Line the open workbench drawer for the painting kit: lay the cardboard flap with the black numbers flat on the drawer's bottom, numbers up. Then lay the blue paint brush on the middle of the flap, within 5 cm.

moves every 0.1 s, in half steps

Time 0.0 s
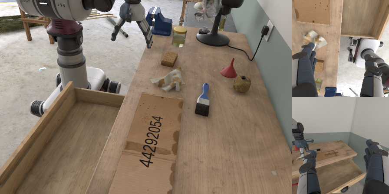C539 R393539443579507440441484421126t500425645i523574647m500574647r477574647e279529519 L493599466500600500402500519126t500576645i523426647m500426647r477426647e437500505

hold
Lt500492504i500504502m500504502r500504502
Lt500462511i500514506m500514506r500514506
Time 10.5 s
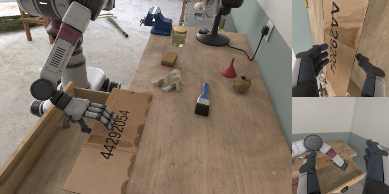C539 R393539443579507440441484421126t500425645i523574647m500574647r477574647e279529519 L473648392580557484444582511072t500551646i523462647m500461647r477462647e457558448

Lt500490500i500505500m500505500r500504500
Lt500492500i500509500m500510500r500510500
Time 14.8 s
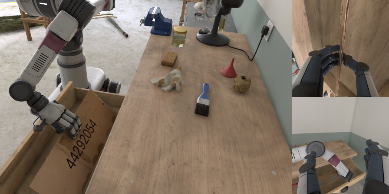C539 R393539443579507440441484421126t500425645i523574647m500574647r477574647e279529520 L443666399563576488425564514000t500506643i523491644m500491644r477490644e448566447

L513548498
L510542498
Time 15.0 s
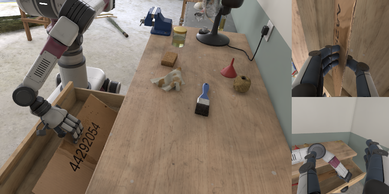C539 R393539443579507439441484421126t500425645i523574647m500574647r477574647e279529520 L444669399563576488425565514000t500507644i523491644m500491644r477490644e448570446

L509532499
L506518498
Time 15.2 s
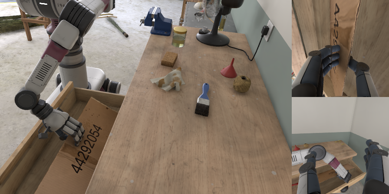C539 R393539443579507440441484421126t500425645i523574647m500574647r477574647e279529520 L445673399564576488425565514000t500507644i523491644m500491644r477491644e448573446

hold
hold
hold
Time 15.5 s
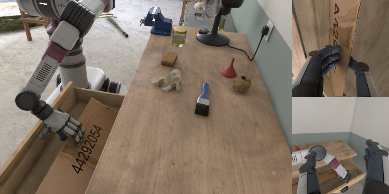C539 R393539443579507440441484421126t500425645i523574647m500574647r477574647e279529520 L445674399564576488425565514000t500507644i523491644m500491644r477491644e448574446

Lt500504501i500504499m500508497r500504499
Lt500520507i500486506m500491505r500486506
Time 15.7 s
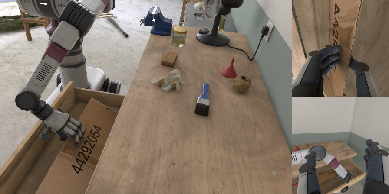C539 R393539443579507440441484421126t500425645i523574647m500574647r477574647e279529520 L445674399564576488425565514001t500510645i523492644m500492644r477491644e448574446

Lt500539507i500445506m500467508r500445506
Lt500555502i500423496m500448507r500423496
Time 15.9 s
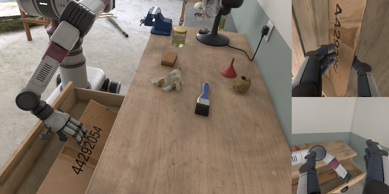C539 R393539443579507440441484421126t500425645i523574647m500574647r477574647e279529520 L445674399563576488425565514039t500530651i523462652m500474651r477462653e448574446

Lt500548497i500425482m500452500r500425482
Li500452479m500465495r500459483
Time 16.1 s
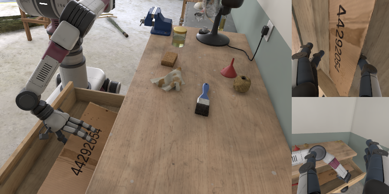C539 R393539443579507440441484421126t500425645i523574647m500574647r477574647e279529520 L445674399563576488425564514100t500560650i523414641m500443651r477413641e448573446

Lt500520494m500478494r500481488
Lt500512496i500489492r500491493
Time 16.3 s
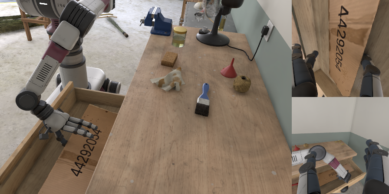C539 R393539443579507440441484421126t500425645i523574647m500574647r477574647e279529520 L445674399563576488425564514123t500570647i523401632m500430648r477405635e448573446

Lt500508497m500494498r500491493
hold
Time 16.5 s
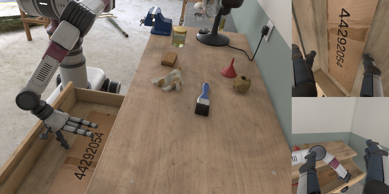C539 R393539443579507440441484421126t500425645i523574647m500574647r477574647e279529520 L445674398563576488425564514126t500573646i523398630m500427647r477401632e448573446

Lt500505498
L496486501t500494499m500508500
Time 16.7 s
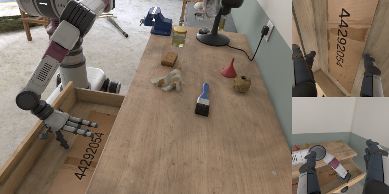C539 R393539443579507440441484421126t500425645i523574647m500574647r477574647e279529520 L445673399563577488425564514126t500575646i523399630m500427647r477398630e448573446

L491458501t500490499m500512500
L491430501m500512500
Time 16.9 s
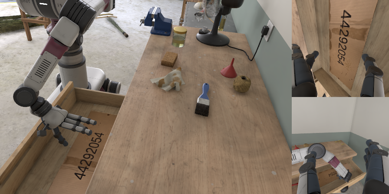C539 R393539443579507440441484421126t500425645i523574647m500574647r477574647e279529520 L444668399563577487425564514114t500567646i523399631m500436647r477398630e448570446

L494412502t500491499m500511500e508430512
L500404500t500493500m500511500
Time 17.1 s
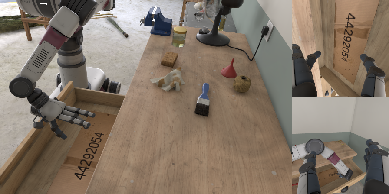C539 R393539443579507440441484421126t500425645i523574647m500574647r477574647e279529520 L444661399563577487425564514106t500564645i523399631m500440647r477398630e450563447

L502402499t500493500m500510500
L504402499t500493500m500504500
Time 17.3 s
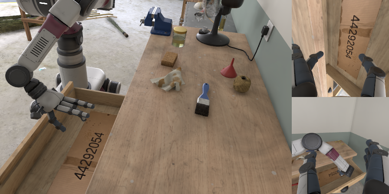C539 R393539443579507440441484421126t500425645i523574647m500574647r477574647e279529519 L444648399563577487425564514093t500559646i523399631m500448647r477398630e451555449

L506402498t500493500m500504500
L506410498t500496500m500501500
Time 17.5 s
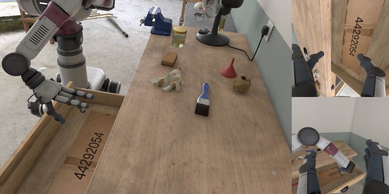C539 R393539443579507440441484421126t500425645i523574647m500574647r477574647e279529519 L445637399563577487425564514089t500555646i523399631m500449647r477398630e454548451

L504420499t500497501i500500499m500514500r500501501
L502438499t500500499i500499498m500501500r500500499
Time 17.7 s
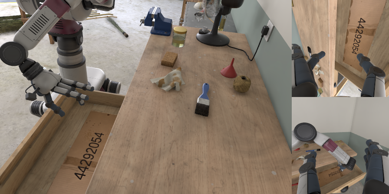C539 R393539443579507440441484421126t500425645i523574647m500574647r477574647e279529519 L445629399563577487425564514082t500554646i523400632m500455647r477398630e456543453

L502456499t500497499
L502476499t500497499i500498498r500499499
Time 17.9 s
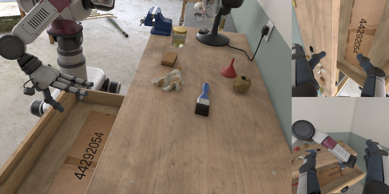C539 R393539443579507440441484421126t500425645i523574647m500574647r477574647e279529519 L445625398563577487425564514084t500553645i523402633m500452647r477401632e457541454

L500490500i500498498r500496496
L500498500r500496496
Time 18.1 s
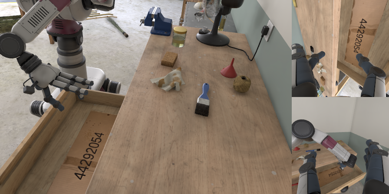C539 R393539443579507440441484421126t500425645i523574647m500574647r477574647e279529519 L445625398563577488425564514083t500552645i523403634m500451647r477400631e457540454

Li500495496
Lr500496497
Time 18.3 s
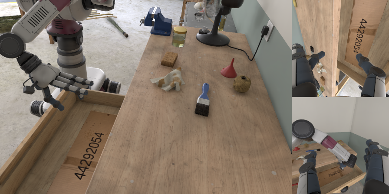C539 R393539443579507440441484421126t500425645i523574647m500574647r477574647e279529520 L445625399563577488425564514083t500552645i523402633m500451647r477400632e457540455

hold
L502500499501500502500r500497497
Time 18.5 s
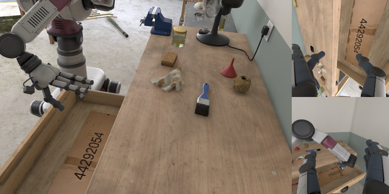C539 R393539443579507440441484421126t500425645i523574647m500574647r477574647e279529520 L445625399563577488425564515083t500552645i523399631m500451647r477397629e457540454

L508500497502500503500i500498498r500499499
L514498495503502505500
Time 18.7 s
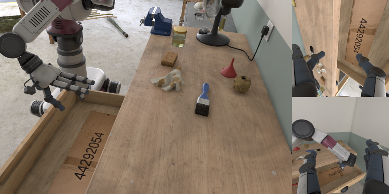C539 R393539443579507440441484421126t500425645i523574647m500574647r477574647e279529520 L446625398562578488424563515083t500552645i523399630m500451647r477397629e458540454

L522494492504502509500
L529492490505502514500i500498498
